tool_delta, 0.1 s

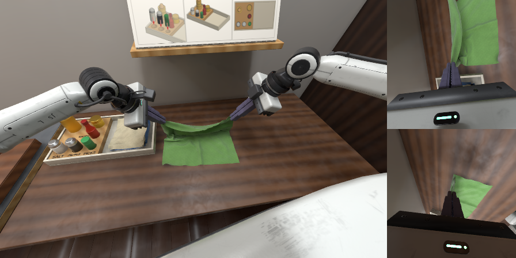R 159 379 397, -40 89 21, 10 27 -96, 2. L -125 387 386, 31 85 43, 9 42 -90, 2. Base. Head -19 49. Camera 1306, 0 75 66, 100 0 0

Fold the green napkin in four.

R499485499504499499498 L496485512509500503502 B500500500 E501500
